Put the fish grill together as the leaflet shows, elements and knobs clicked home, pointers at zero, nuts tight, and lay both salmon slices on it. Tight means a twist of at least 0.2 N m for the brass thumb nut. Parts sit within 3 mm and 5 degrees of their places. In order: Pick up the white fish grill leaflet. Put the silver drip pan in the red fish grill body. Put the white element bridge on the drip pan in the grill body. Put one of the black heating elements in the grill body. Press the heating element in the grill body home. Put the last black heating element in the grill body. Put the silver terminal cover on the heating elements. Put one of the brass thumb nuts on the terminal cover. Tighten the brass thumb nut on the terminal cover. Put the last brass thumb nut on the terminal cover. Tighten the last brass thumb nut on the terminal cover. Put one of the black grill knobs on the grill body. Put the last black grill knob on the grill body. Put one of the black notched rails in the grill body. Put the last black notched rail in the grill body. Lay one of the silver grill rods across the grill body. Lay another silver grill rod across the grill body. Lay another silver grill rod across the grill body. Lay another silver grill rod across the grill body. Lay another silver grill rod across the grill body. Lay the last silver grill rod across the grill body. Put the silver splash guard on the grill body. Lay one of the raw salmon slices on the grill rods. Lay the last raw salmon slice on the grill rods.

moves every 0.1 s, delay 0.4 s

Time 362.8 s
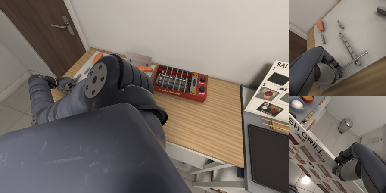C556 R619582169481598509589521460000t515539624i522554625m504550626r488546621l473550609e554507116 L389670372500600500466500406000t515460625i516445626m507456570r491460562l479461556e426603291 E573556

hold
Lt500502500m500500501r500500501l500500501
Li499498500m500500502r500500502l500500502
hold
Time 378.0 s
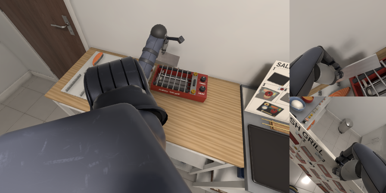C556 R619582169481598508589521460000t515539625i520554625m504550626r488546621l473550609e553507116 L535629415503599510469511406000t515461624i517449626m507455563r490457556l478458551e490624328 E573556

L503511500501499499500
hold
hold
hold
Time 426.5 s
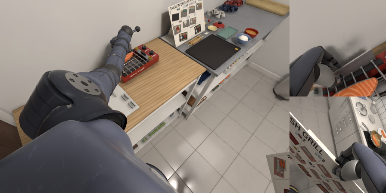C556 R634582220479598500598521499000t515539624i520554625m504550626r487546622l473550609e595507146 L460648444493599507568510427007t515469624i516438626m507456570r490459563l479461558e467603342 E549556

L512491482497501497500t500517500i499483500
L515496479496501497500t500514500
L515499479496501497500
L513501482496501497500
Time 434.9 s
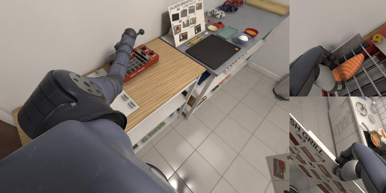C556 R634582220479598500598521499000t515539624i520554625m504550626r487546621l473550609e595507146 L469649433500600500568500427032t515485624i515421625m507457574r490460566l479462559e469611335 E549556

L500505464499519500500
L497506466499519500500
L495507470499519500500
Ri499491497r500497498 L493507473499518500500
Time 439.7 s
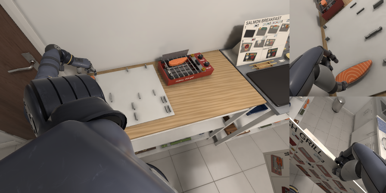C556 R634582221479598500598521499000t515538625i521553625m504550626r488547622l473550609e596507146 L416656390500600500406500467036t515489624i515418625m507457574r490460566l479461560e412601310 E549556

hold
hold
hold
L498511496500503500500
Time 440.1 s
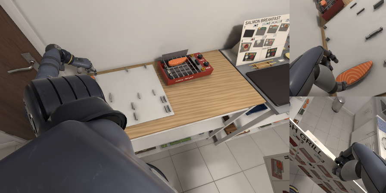C556 R634582220479598500598521499000t515538625i521553625m504550626r488547621l473550609e595507146 L416655391500600500406500467036t515489624i515418625m507457574r490460566l479461560e412601311 E549556

L497523494500506500500
L497527494500506499500
L497526495500506500500
L498522497
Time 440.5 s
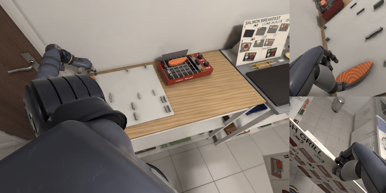C556 R634582220479598500598521499000t515538625i521553625m504550626r488547621l473550609e595507146 L416656390499600500406500467036t515489624i515418625m507457574r490460566l479461560e412601311 E549556

L499516499500501500500t500495500i500504500
L500508499t500494500i500505500
L500503500i500505500
Lt500496500i500505500
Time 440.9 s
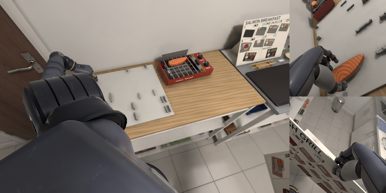C556 R634582220479598500598521499000t515538625i521553625m504550626r488547621l473550609e595507146 L415668388500600500403500476036t515489624i515418625m507457574r490460566l479461560e415602314 E549556

Lt500497500i500505500
Lt500497500i501500500
Lt500501500i500501500
Lt500497499i501506499m500500499l500500499
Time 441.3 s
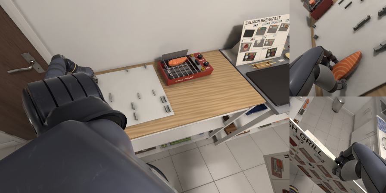C556 R634582220479598500598521499000t515538625i521553625m504550626r488547621l473550609e595507146 L414671388500600500403500476029t515483624i515423625m507457574r490460566l479461560e417602316 E549556

Lt501494499i501509499m500500497r500500497l500500497
hold
Lt500493499m500500497r500500497l501500497
L500499500t500492499m500500497r500500497l501499498
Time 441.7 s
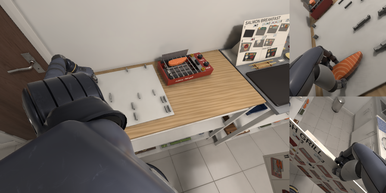C556 R634582220479598500598521499000t515538625i521553625m504550626r488547621l473550609e595507146 L414671388500600500403500476027t515482624i515424626m507457574r490460566l479461560e417602316 E549556

L500495499i500506499m500500497l501499498
L500490499m500500497r500500497l500500498
L500484500
L502478501500499500500i501507499m500500497r500499498l500500498
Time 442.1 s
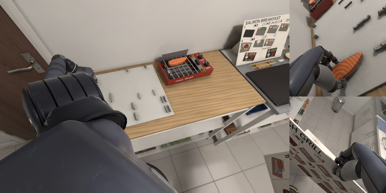C556 R634582220479598500598521499000t515538625i521553625m504550626r488547621l473550609e595507146 L414671388500600500403500476024t515481624i515428625m507457571r490460562l479461556e417602316 E549556

L512473502500496500500
L524472503500493500500
L538479504500488500500t501493500m500499499r499499499l500499499
L549489506500484499500
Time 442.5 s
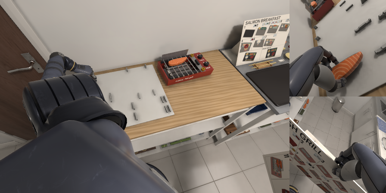C556 R634582220479598500598521499000t515538625i521553625m504550626r488547621l473550609e595507146 L415666388500600500403500476023t515480624i515428625m507456567r491460559l479460554e415602314 E549556

L554494507500483499500
L554494508500483499500
L554494507500483499500
L554494507500483500500
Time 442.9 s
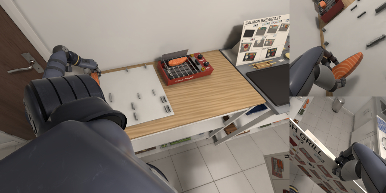C556 R634582220479598500598521499000t515538625i521553625m504550626r488547621l473550609e596507146 L428656389499600500407499462022t515479624i515429625m507456565r490458558l479459552e413605307 E549556

L554494507500483500500
L554494507500483499500t500493499i500508499
L553494507501483499500
L553495506501483500500
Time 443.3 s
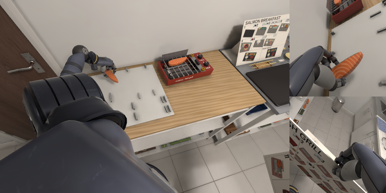C556 R634582220479598500598521499000t515538625i521553625m504550626r488547621l473550609e595507146 L452653393500600500420499440022t516479625i515429625m507456565r490458558l478459552e419612303 E549556

L554495506500483500500
L554494507500483499500
L553494507500483499500
L553494507500484500500e550510514
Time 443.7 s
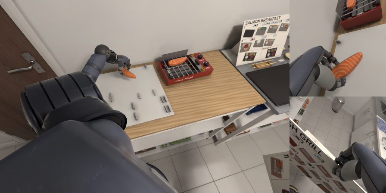C556 R634582220479598500598521499000t515538625i521553625m504550626r488547621l473550609e595507146 L475651396500600500438500421021t515479625i515429625m507456565r490458558l478459552e428618306 E549556

L553494507500484500500
L554494507500483500500
L553494507500483500500
L553494507501483500500
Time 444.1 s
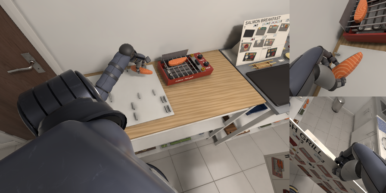C556 R634582220479598500598521499000t515538625i521553625m504550626r488547621l473550609e595507146 L499649399500600500461500408021t515479625i514430625m507456565r490458558l478459552e445623312 E549556

L553494507501483501500
Ri499490495r500499500 L554494507500483500500
L553494507500483500500
L554494506501484500500e549471513
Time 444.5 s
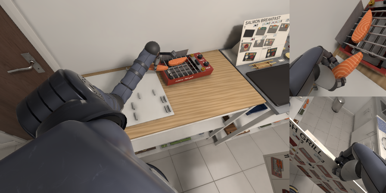C556 R634582220479598500598521499000t515538625i521553625m504550626r488547621l473550609e595507146 L523646402500600499485499401021t515478625i514430625m507456565r490458558l478459552e469624318 E549556

L552496506501484500500e545464516
L546500507500485500500e545460513
L531509504500490500500
Rt500516494r501497498 L515515501501495500500
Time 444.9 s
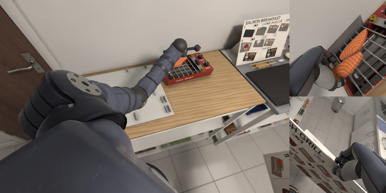C556 R634582220479598500598521499000t515539625i521553625m504550626r487547622l473550609e595507146 L547644405500600499512499401021t515478625i515430625m507456565r490458558l478459552e494617323 E549556

L503512500
L499504500500500499500
Rr500499499
Lt499493499
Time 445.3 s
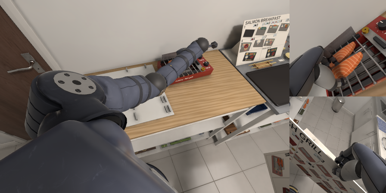C556 R634582220479598500598521499000t515539625i521553625m504550626r487547622l473550609e595507146 L565647408499600500530500405021t515478625i515430625m507456565r490458558l478459552e513600328 E549556

L500501499
L499506500
L498511500500501500500
L498512500
